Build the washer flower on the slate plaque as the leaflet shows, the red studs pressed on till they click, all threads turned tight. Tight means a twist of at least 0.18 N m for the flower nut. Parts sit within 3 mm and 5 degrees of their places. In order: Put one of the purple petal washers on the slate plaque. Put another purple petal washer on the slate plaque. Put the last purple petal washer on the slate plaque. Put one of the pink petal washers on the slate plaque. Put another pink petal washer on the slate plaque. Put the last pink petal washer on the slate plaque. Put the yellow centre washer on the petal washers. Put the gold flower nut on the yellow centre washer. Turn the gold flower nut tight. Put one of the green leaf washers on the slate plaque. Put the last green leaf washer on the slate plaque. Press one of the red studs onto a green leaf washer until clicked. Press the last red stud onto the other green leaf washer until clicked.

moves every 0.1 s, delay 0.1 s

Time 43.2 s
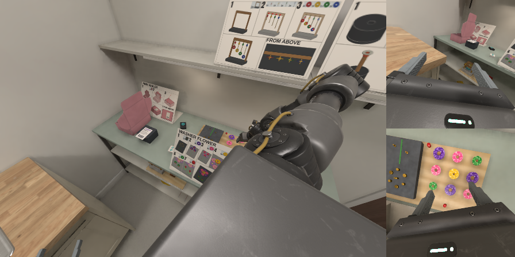C545 R583668388502592540600500494069e609548348 L374663260478507597597505522110e393614147 E452545

R493521501493500500500
R495514500
R496509499499500500500
R498505499
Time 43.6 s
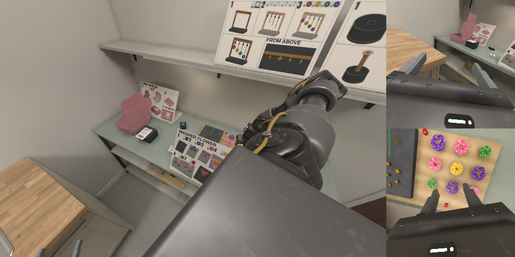C545 R580675388502594534600500494058e605553352 L374663260478507597597505522110e392614147 E452545

R499503500
hold
hold
R500500500
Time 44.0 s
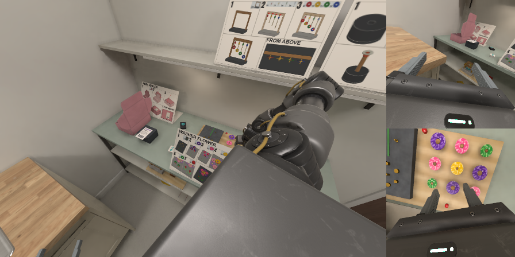C545 R580676389502594535600500494058e604553352 L374663260478507597597505522110e392614147 E452545

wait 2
R500507500
R500517499
R500530499
R500538499
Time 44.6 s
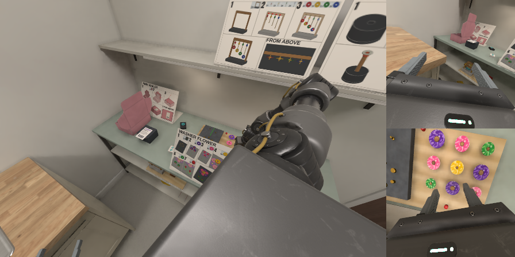C545 R580680389502594535600500494058e603555354 L374663260478507597597505522110e392614148 E452545

R500539499
R500533499
R500523500500500500500
R500515499
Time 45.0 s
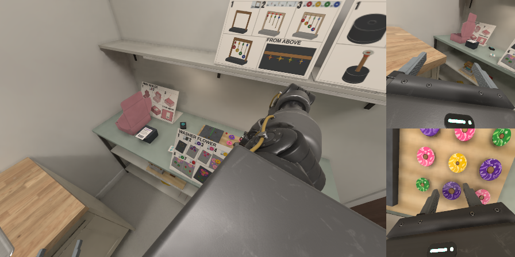C545 R580695388502594534600500494058e595566358 L374663260478507597597505522110e392614147 E452545

R500508499
R500504500
hold
R500501500
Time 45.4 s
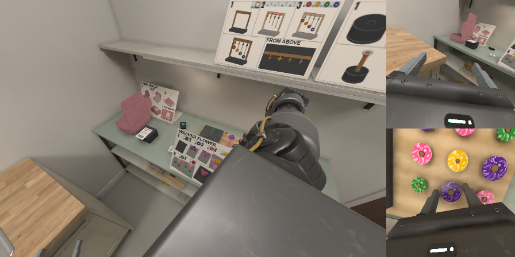C545 R580698388502594534600500494058e592570359 L374663260478507597597505522110e392614147 E452545

hold
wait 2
R500500500500500500485
hold
hold
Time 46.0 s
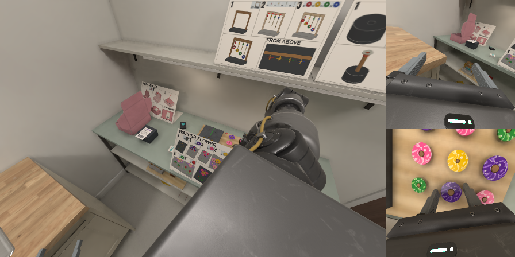C545 R580698388502594534600500494053e592570359 L374663260478507597597505522110e392614147 E452545

hold
R500497499
R500493499
R500487500
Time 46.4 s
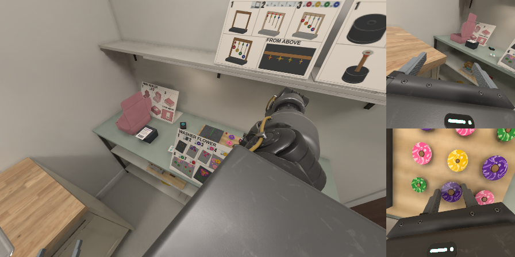C545 R580698388502594534600500494049e592570359 L374663260478507597597505522110e392614147 E452545

R499482501
R491478503500497500500
R476475508500493500500
R461477513500490500500
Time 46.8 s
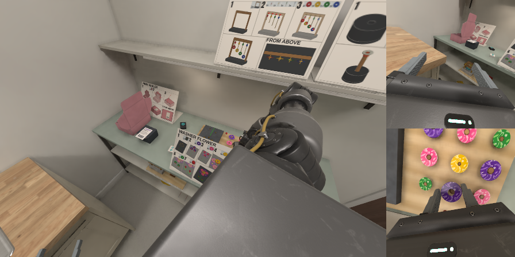C545 R578690389501594534600500497049e596565358 L374663260478507597597505522110e392614147 E452545

R450483517500487500500
R444490519499485500500
R442495519499484500500
R442496519500484500500e473510516
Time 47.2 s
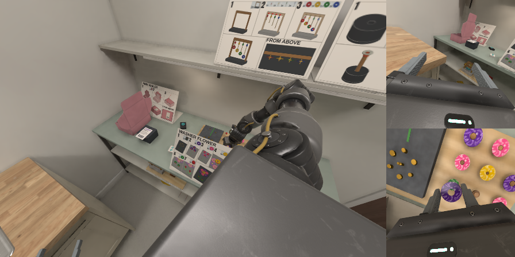C545 R558684395495594534599500515049e594564360 L374663260478507597597505522110e393614147 E452545

R442497519500484500500
R442498519500485500500
R443501518500486500500
R449506516500489500500
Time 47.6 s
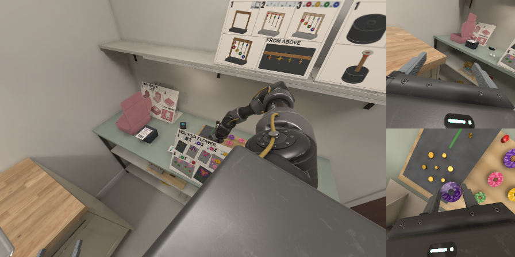C545 R535683403488594531593500536049e583568366 L374663260478507597597505522110e392614147 E452545

R461513513501493500500
R476517508
R491516503
R499511500
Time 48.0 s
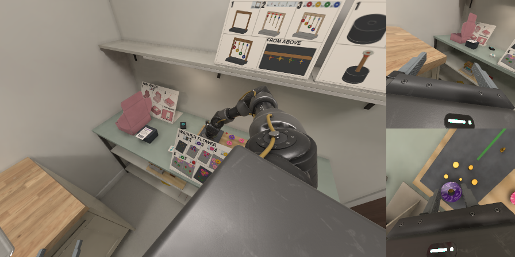C545 R522689407485594531590500543049e570574370 L375663260478507597597505522110e393614147 E452545

R502507499
hold
hold
R500500500499499500500
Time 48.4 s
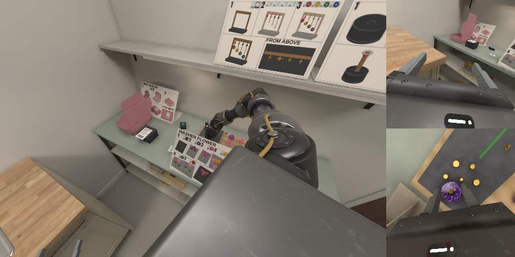C545 R521691407485594531590500543049e568577370 L374663260478507597597505522110e392614147 E452545

R500500500
R500500500
hold
hold
R500501500
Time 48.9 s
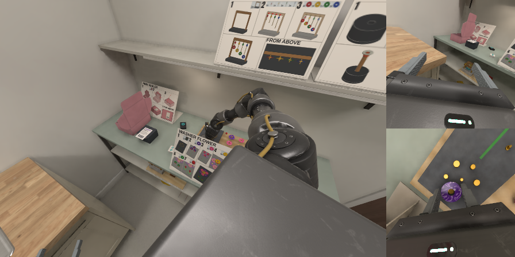C545 R521691407485594530590500544049e568577370 L374663260478507597597505522110e392614147 E452545

R499503500
R499505500
R499506500
R500506500
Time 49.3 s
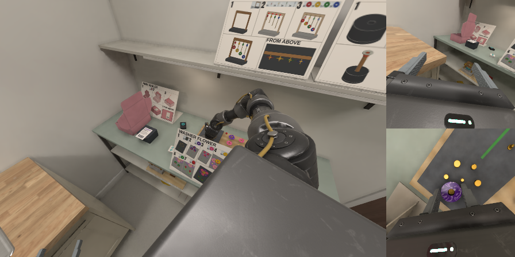C545 R521693407485594530590500544049e567577370 L374663260478507597597505522110e392614147 E452545

R501505500
R500504500
hold
hold
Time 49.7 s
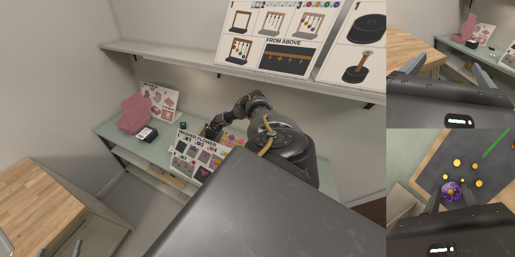C545 R521695407485594530590500544049e566579370 L374663260478507597597505522110e392614147 E452545

hold
R500500500500500500510
R500500500500500500508
hold
hold
